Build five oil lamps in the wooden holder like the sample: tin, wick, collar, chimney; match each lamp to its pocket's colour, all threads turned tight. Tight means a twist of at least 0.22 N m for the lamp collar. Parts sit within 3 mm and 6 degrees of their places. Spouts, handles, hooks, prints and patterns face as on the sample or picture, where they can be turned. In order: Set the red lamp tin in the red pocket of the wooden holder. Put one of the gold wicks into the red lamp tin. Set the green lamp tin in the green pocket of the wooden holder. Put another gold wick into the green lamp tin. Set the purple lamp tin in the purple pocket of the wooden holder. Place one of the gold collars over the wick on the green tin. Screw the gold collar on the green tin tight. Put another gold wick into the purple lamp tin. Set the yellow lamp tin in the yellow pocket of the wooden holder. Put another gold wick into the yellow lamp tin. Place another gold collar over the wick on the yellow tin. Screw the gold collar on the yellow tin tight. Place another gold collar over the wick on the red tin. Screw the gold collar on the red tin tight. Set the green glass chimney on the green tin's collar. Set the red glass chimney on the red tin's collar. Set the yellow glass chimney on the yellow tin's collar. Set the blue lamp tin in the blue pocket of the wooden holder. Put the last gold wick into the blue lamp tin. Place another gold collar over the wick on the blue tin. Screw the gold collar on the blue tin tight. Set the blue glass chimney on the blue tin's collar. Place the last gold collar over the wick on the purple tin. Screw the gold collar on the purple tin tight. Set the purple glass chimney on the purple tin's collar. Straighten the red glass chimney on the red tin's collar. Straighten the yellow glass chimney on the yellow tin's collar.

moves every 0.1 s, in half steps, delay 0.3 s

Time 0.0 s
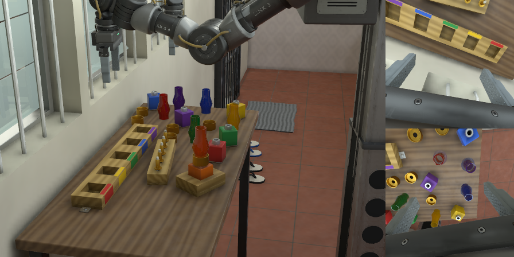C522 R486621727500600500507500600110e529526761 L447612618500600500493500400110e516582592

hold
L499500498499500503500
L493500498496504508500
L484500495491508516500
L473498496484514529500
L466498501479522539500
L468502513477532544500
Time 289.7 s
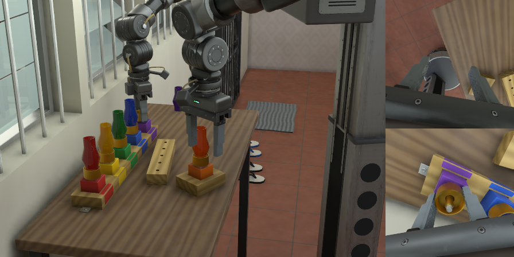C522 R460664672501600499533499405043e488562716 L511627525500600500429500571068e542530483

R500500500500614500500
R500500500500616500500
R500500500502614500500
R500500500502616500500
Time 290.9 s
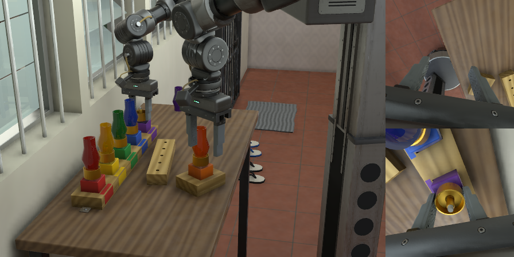C522 R460664672500600500409500541043e495574717 L511627525500600500429500571068e542530483

R500498500500600500512e496494500
R500500500500526500500
R500500500500442500500
R500500500498394500500
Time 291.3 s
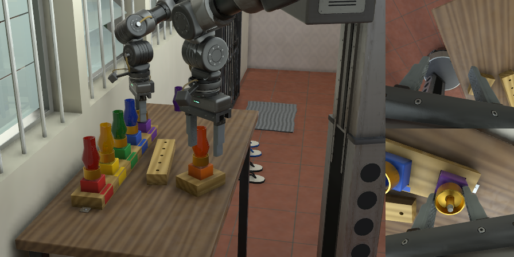C522 R460664672500600500476500597043e495575717 L511627525500600500429500571068e542530483

R500498500498386500500
R502500500500386500500e484472500
R500498500500384500500
R500500500500384500500
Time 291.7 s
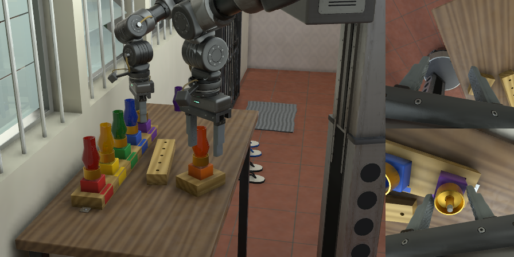C522 R460664672500600500458500591055e494572717 L511627525500600500429500571068e542530483

R500500500500384500500
R502500500500386500500
R500498500498384500500
R502500500498384500500e485470494
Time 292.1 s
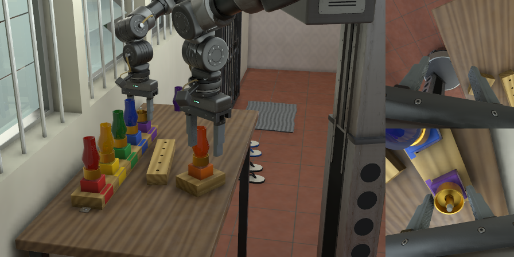C522 R460664672500600500405501532055e491567716 L511627525500600500429500571068e542530483

R500500500500386500500
R500500500500384500500
R500498500500384500500
R500498500498386500500
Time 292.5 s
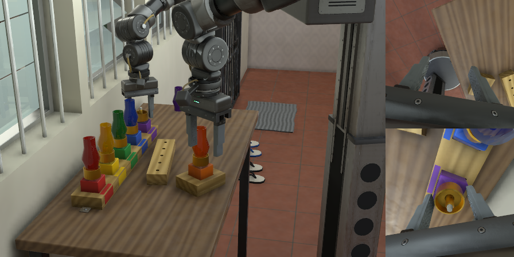C522 R460664672501600499411500454055e488562715 L511627525500600500429500571068e542530483

R500500500498384500500
R500500502500384500500e486470484
R500498500500384502500
R500498500498384500500e491480489
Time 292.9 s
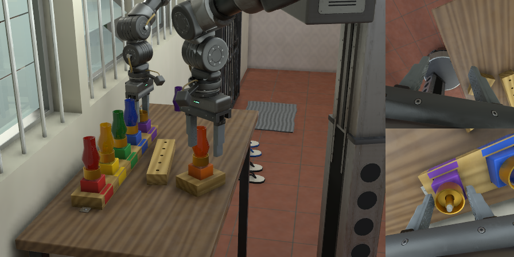C522 R460664672501600500473500404055e485557713 L511627525500600500429500571068e542530483

R500500500498384500500e498494498
R500500502500384500500e500500500
R502500502500386500500e500500498
R500500500500384500500e500498498
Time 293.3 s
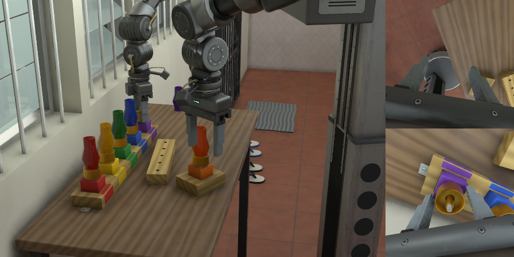C522 R460664672500600500551500414055e483551710 L511627525500600500429500571068e542530483

R500500500498386500500e498496496
R500500500498384500500e498498498
R500500500500384500481
R500500500500384500500
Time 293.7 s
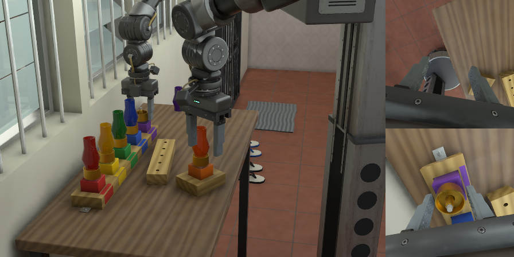C522 R460664672501600500597499478055e483551710 L511627525500600500429500571068e542530483

R500498498500392500500
R500498500500430500500
hold
R500500500498496500492
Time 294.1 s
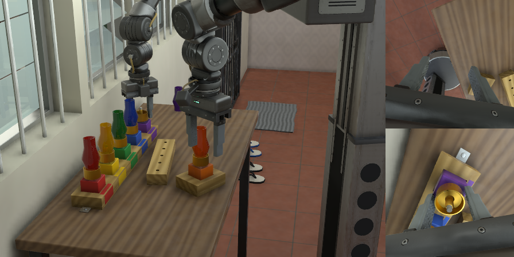C522 R460664672501600500588499547050e482549708 L511627525500600500429500571068e542530483

hold
hold
hold
hold
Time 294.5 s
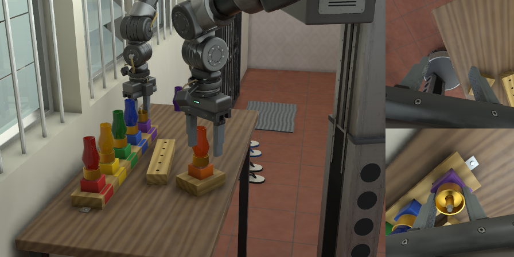C522 R460664672501600500562500579043e481547706 L511627525500600500429500571068e542530483

R500500500500544500500
R500500500500590500500
R500500500500614500500
R500500500500616500500
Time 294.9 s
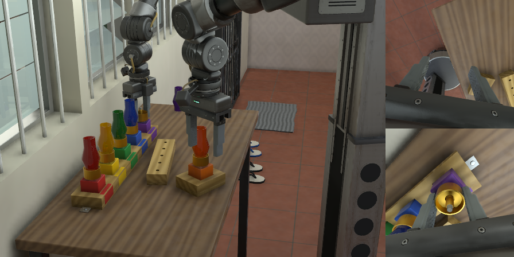C522 R460664672501600500563500577043e481547706 L511627525500600500429500571068e542530483

R500500500500616500500
R500500500500616500500
R500500500500616500500
R500500500500614500500
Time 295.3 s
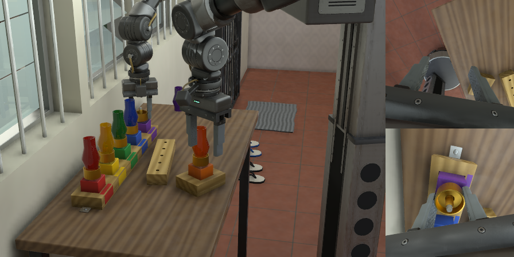C522 R460664672500600500599500511043e483552710 L511627525500600500429500571068e542530483

R500500500500616500500
R500500500500614500500
R500500500500614500500
R500500500500614500500
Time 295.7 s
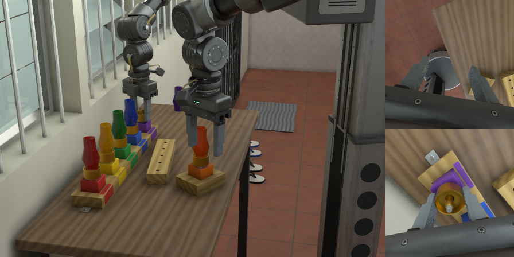C522 R460664672500600500576500435043e486558714 L511627525500600500429500571068e542530483

R500500500500616500500
R500500500500616498500
R500500500500614498500
R502500500500614500500
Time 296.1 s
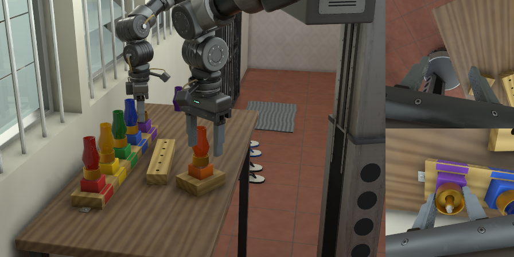C522 R460664672500600500505500400043e489563716 L511627525500600500429500571068e542530483

R502500500502616500500
R500500500500616500500
R500500500500614500500e508516497
R500500500500614500500
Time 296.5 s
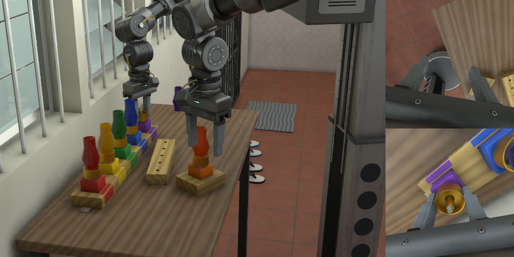C522 R460664672500600500431500428043e492569717 L510627525500600500429500571068e542530483

R500500500500616498500
R500500500500618500500
R500500500500616500500e506510497
R500500500500616500500e500500500
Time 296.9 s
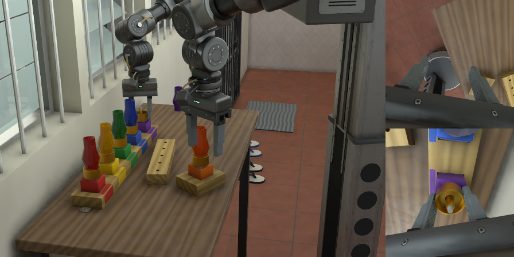C522 R460664672500600500400500500043e494573717 L511627525500600500429500571068e542530483

R500500500500614500500e498498498
R500500500500614500500e498498500
R500498500500616500500
R500498500500602500512e498498500
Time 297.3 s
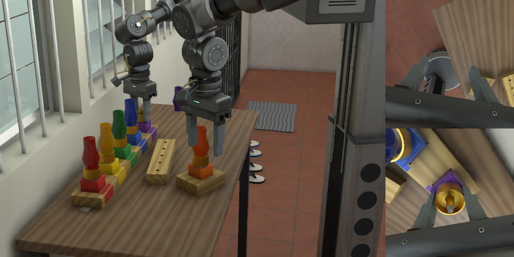C522 R460664672500600500425500566043e496575717 L511627525500600500429500571068e542530483

R502500500500526500500
R500498500500444500500
R502500500500396500500
R500500500498384500500e482472500
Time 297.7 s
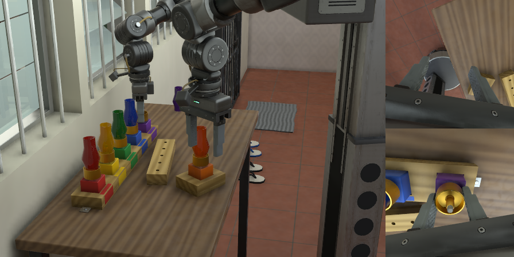C522 R460664672500600500496500600043e496575716 L511627525500600500429500571068e542530483

R500500500500384500500
R498498500500384500500
R500500500500384500500
R502500502500386500500
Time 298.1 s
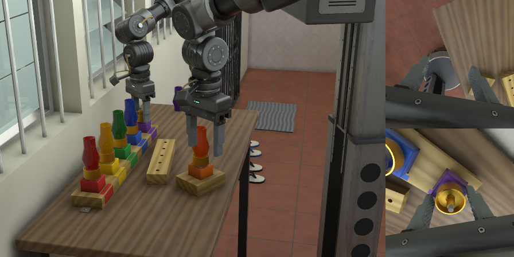C522 R460664672500600500433501574055e493571717 L511627525500600500429500571068e542530483

R500498500500384500500
R500498500498384500500
R500500500498384500500e485470496
R500500500500386500500
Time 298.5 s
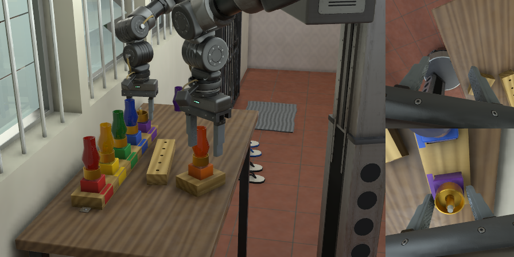C522 R460664672500600500400500503055e490566716 L511627525500600500429500571068e542530483

R500500500500384500500
R500500500500386500500
R500500500498386500500
R502498500498384500500
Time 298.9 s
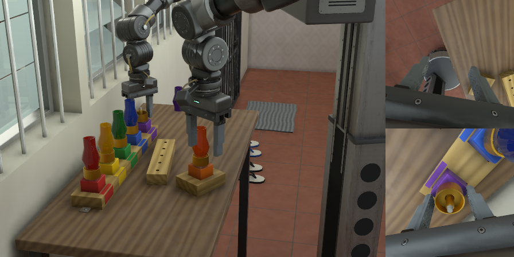C522 R460664672500600500429500429055e487561715 L511627525500600500429500571068e542530483

R500498500500384500500e486468484
R500500500500384502500
R500500500500386500500e493480489
R502500502500386500500e498494496
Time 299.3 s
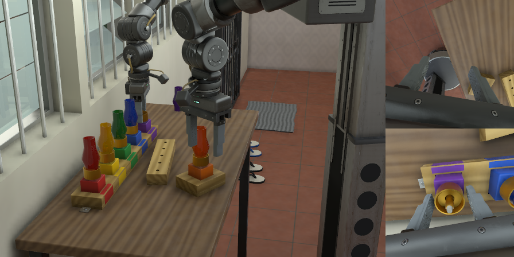C522 R460664672501600500503499400055e485556713 L511627525500600500429500571068e542530483

R500498500500384500500
R500500500498384500500e498496498
R498500500498386500500e500502502
R500500502500386500482e502504504
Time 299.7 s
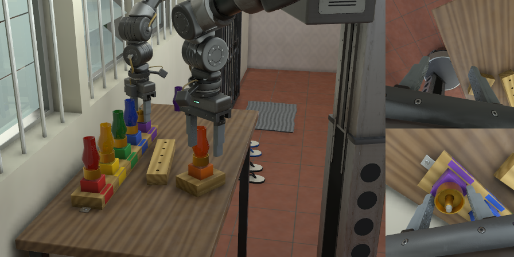C522 R460664672500600500574500433055e483552710 L511627525500600500429500571068e542530483

R500500500500384500500e502500502
R502500500500392500500
R502500500500430500500
R500500500500470500500
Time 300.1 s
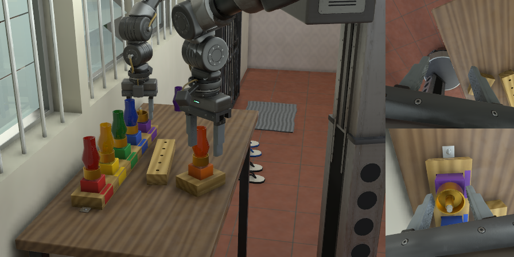C522 R460664672500600500600500507046e483551710 L511627525500600500429500571068e542530483

R500500500500494500492
hold
hold
hold
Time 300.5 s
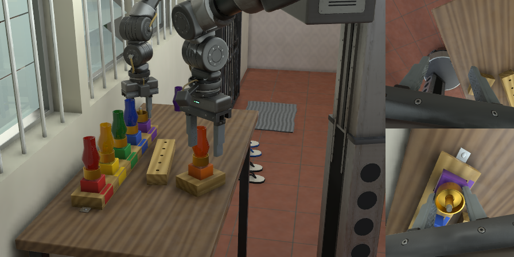C522 R460664672500600500588500547043e482550709 L511627525500600500429500571068e542530483

hold
R500500500500542500490
R500500500500584500500
R500502500500606500500
R500502500500608500500
R500502500500608500500
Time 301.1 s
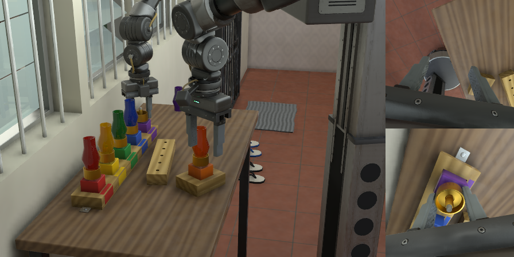C522 R460664672500600500592500539043e483551709 L511627525500600500429500571068e542530483

R500502500500608500500
R500502500500608500500
R500502500500608500500
R500502500500606500500
